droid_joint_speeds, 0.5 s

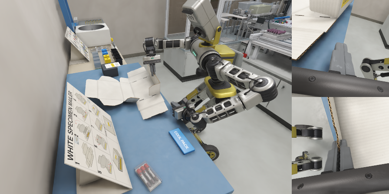R joints 85 11 -67 92 95 -90 -23, 396 83 882, -10 40 -91, 97 24 0, 3. L joints 62 111 -98 115 2 59 -124, 293 325 817, 43 -88 -20, -90 -44 0, 0. Torso joints 234. Base. Camera 440 1047 1399, 1 -81 -59, -100 1 -3

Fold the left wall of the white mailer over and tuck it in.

[0.18, -0.10, 0.11, -0.23, 0.07, -0.12, -0.08, 1.00, 0.01, -0.20, 0.10, -0.21, 0.00, 0.00, 0.12, 1.00, 0.000, 0.000, 0.000, 0.000]
